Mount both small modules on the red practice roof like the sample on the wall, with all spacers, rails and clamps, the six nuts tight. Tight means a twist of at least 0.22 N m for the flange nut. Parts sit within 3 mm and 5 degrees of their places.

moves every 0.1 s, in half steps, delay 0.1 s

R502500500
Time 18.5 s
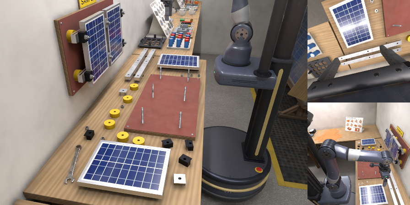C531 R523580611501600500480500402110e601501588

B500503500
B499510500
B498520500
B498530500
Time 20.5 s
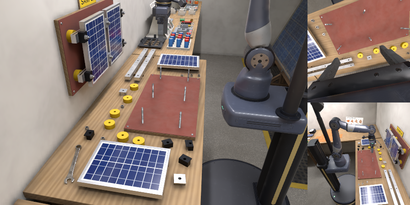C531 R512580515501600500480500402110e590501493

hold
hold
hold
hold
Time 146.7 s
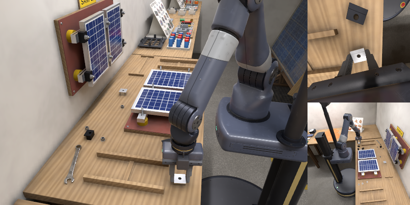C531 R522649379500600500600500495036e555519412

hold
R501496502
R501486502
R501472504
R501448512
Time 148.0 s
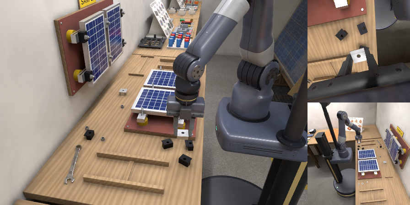C531 R527626414500600499600500490035e574502440

R516482624500504500500
R516480624502504501500
R516480626504506501500
R515482622
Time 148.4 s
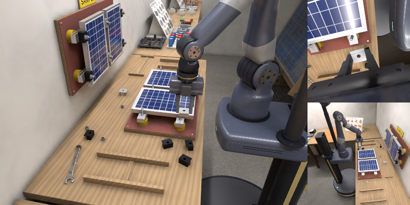C531 R530622440499600499599500487035e585500450

R516480624502504499500
R516480626502504499500
R516480626502504499500
R515480626502506499500
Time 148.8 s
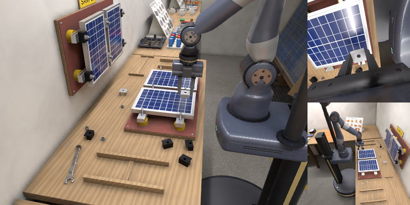C531 R534618467500600499599500484035e592499453

R514482623
R515484612504504499500
R511486596
R507490566502502499500
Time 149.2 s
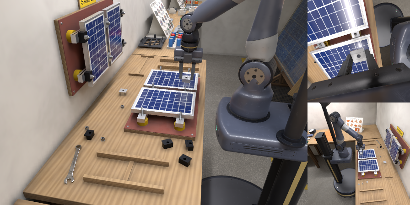C531 R537614490499600499598500481035e590499455

R505494542
R501496520
hold
hold
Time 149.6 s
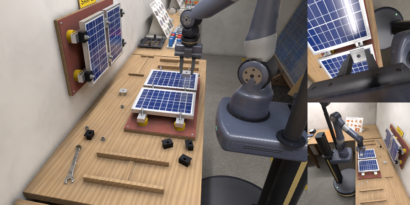C531 R538614495500600500598500480035e589499457

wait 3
R500502500
hold
hold
R500500500
hold
hold
R500510500
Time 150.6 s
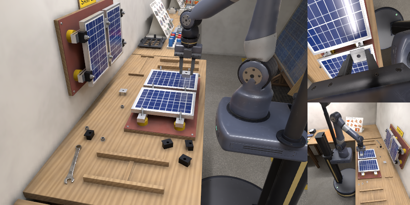C531 R538614495500600500598500480035e589499457

R502522499
R502536499
R501546498
R501542498
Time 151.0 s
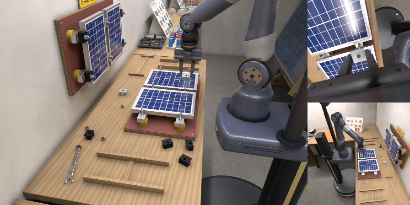C531 R538620495500600500598500480035e583500461

R502530499
R502520501
R501520502
R500526500
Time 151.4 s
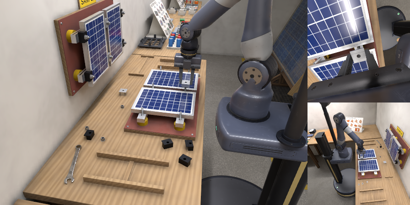C531 R538627495500600500598500480035e579501464

R500534500
R500532500
R500524500
R502512499
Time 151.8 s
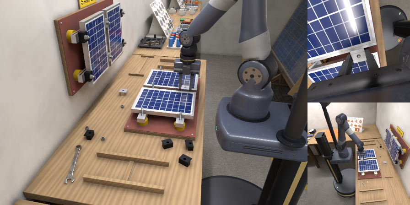C531 R538633495500600500598500480035e573503468

hold
hold
R500500500
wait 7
R500500500500500500515
hold
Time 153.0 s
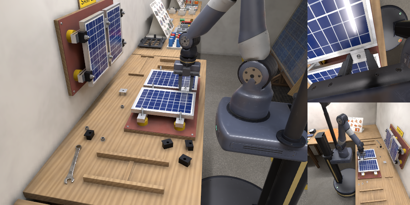C531 R538634495500600500598500480035e573503468

hold
hold
R502498499
R501492498
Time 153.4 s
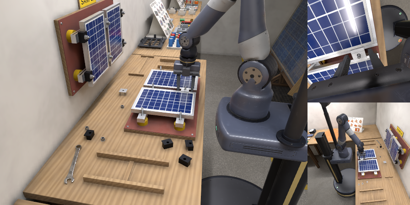C531 R538634495500600500598500480050e573503468

R497488490500498500500
R491490473500494500500
R485494452500490500500
R479492427500484500500
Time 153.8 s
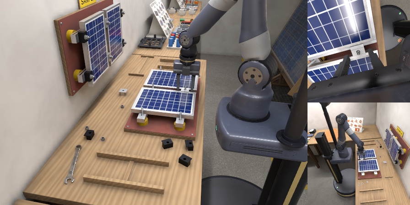C531 R537632491500600500599500483050e575502465

R472492408500480500500
R468492395498478501500
R467490391498478501500
R466490387498476501500
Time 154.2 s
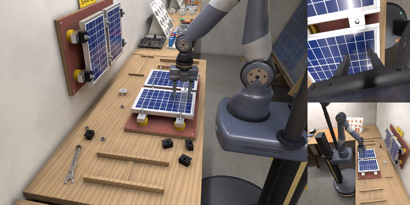C531 R530630470500600500600500498050e576501457

R466490387498476501500
R467490391498478501500
R465490389498478501500
R467492391498478501500
